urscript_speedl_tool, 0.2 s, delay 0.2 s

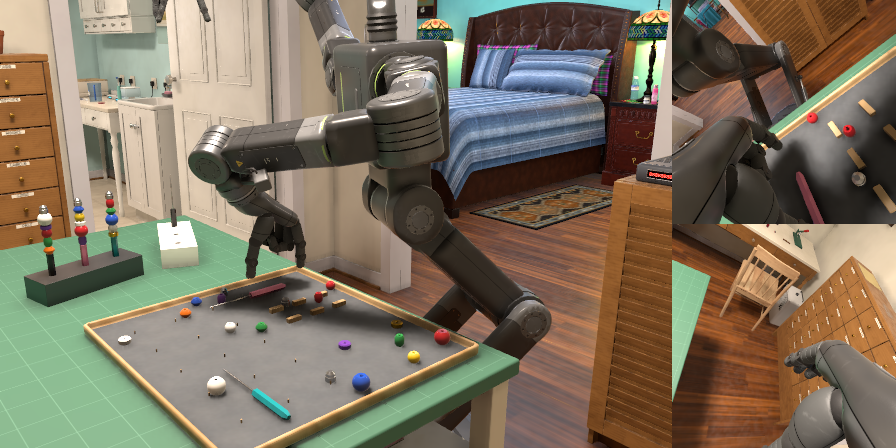R -381 -56 1678, 0 100 0, -97 0 -26, 96, tips 15 -12 123, 21 106 124, 4 106 125, -13 107 122, -28 104 102. L -106 371 1030, -5 100 -4, -77 -6 -63, 59, tips 15 3 125, 15 -98 125, 7 -43 74, -10 -40 66, -21 -39 60. Base. Camera 423, 0 28 96, 100 1 0

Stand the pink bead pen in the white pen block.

speedl(in_tool([0.000, 0.000, 0.000, 0.00, 0.00, 0.00]), a=5) # right
rq_move(0) # right
set_thumb([0.000, 0.000, 0.000]) # right
set_index([0.000, 0.000, 0.000]) # right
set_middle([0.000, 0.000, 0.000]) # right
set_ring([0.000, 0.000, 0.000]) # right
set_little([0.000, 0.000, 0.000]) # right
speedl(in_tool([0.000, 0.000, 0.000, 0.00, 0.00, 0.00]), a=5) # left
rq_move(65) # left
set_thumb([0.000, 0.000, 0.000]) # left
set_index([0.000, 0.000, 0.000]) # left
set_middle([0.000, 0.000, 0.000]) # left
set_ring([0.000, 0.000, 0.000]) # left
set_little([0.000, 0.000, 0.000]) # left
set_base([0.000, 0.000, 0.00])
